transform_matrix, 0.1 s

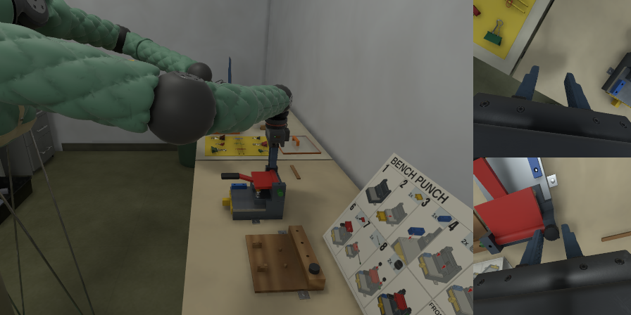R 797 307 919, 0 0 -100, -6 100 0, 32. L 600 505 964, 31 15 -94, 44 -90 0, 44. Base. Camera 700 -637 1349, -2 91 -41, 100 4 3
right matrix: -0.998 -0.061 -0.002 0.797 -0.061 0.998 -0.002 0.307 0.002 -0.002 -1.000 0.919; gripper: 0.032
left matrix: 0.842 0.444 0.306 0.600 0.417 -0.896 0.153 0.505 0.342 -0.001 -0.940 0.964; gripper: 0.044
base: 0.000 0.000 0.000

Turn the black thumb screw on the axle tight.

right matrix: -0.998 -0.063 -0.003 0.797 -0.063 0.998 -0.003 0.306 0.003 -0.003 -1.000 0.919; gripper: 0.017
left matrix: 0.842 0.444 0.306 0.599 0.417 -0.896 0.153 0.505 0.342 -0.001 -0.940 0.964
